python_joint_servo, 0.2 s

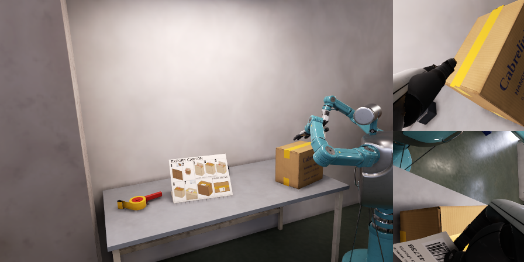R joints 130 49 -77 91 122 -96 -68, 495 -225 1154, 43 -12 -89, -35 89 -29, 0, tips 16 41 124, 17 50 125, 6 45 62. L joints 120 66 -68 122 98 -81 22, 455 226 1106, 10 2 -99, -79 61 -7, 30, tips 55 -104 75, 27 -144 97, 4 -153 102. Torso joints 206. Base. Camera -192 1938 1607, 67 -71 -21, -73 -68 -5
right.servo_j([2.266, 0.854, -1.351, 1.591, 2.122, -1.672, -1.179])
right.gripper.move(0.000)
right.move_thumb(0.016, 0.041, 0.124)
right.move_index(0.017, 0.050, 0.125)
right.move_middle(0.006, 0.045, 0.062)
left.servo_j([2.090, 1.155, -1.183, 2.136, 1.708, -1.413, 0.380])
left.gripper.move(0.030)
left.move_thumb(0.055, -0.104, 0.075)
left.move_index(0.027, -0.144, 0.097)
left.move_middle(0.004, -0.153, 0.102)
torso.move(0.206)
base.move(0.000, 0.000, 0.000)

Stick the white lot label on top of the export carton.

right.servo_j([2.270, 0.835, -1.366, 1.573, 2.139, -1.666, -1.025])
right.move_thumb(0.022, 0.067, 0.111)
right.move_index(0.022, 0.025, 0.112)
left.servo_j([2.084, 1.148, -1.181, 2.124, 1.717, -1.406, 0.355])
left.gripper.move(0.029)
left.move_index(0.027, -0.144, 0.096)
